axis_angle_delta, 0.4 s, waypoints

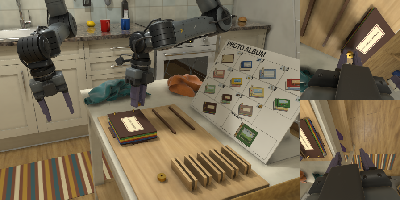R 341 -133 912, -7 20 -98, 33 -92 -21, 60. L 239 107 899, 10 -9 -99, 71 -69 14, 21. Base. Camera 1111 114 1283, -92 4 -40, 4 100 1

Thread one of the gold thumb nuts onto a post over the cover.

right position: 0.0 0.0 0.0; rotation: -0.52 -0.82 -0.25 0.2
left position: -0.8 -0.7 -0.7; rotation: 0.25 0.26 0.93 12.5; gripper: 0.0
base: 0.0 0.0 0.0
